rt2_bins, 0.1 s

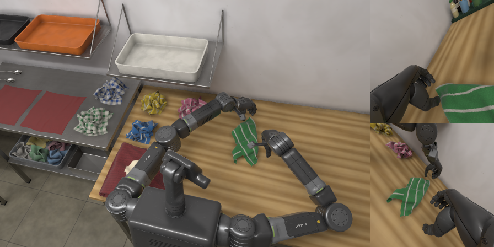R 503 -265 136, 5 1 -100, 96 27 5, 57, tips 15 11 124, 21 83 125, 4 83 125, -13 84 122, -28 85 110. L 720 -155 71, 12 -10 -99, -74 66 -15, 36, tips 15 -21 124, 21 -72 125, 4 -72 125, -12 -73 122, -28 -75 109. Base. Camera -302 -248 1293, 58 25 -78, 27 -96 -10

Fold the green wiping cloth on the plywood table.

0 130 134 118 128 128 124 102 128 128 128 128 128 128 128 128 128 128 128 128 128 128 128 125 130 127 129 129 121 143 128 126 128 128 129 128 128 129 128 128 130 128 128 130 128 128 128 128
